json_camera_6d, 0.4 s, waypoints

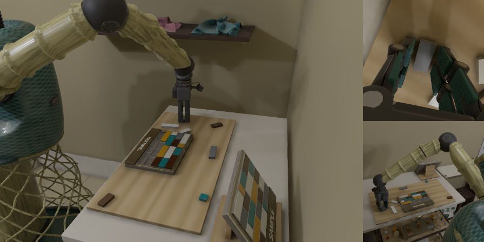R 12 -22 1305, 1 89 46, -2 46 -89, 36. Base. Camera 617, -2 -89 -46
{"arm": {"position": [0.012, -0.022, 1.305], "rotation": [1.000, -0.001, -0.020, -0.017, 0.461, -0.887], "gripper": 0.036}, "base": [0.000, 0.000, 0.000]}

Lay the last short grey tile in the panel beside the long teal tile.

{"arm": {"position": [0.011, -0.021, 1.304], "rotation": [1.000, -0.002, -0.021, -0.017, 0.461, -0.887], "gripper": 0.018}, "base": [0.000, 0.000, 0.000]}
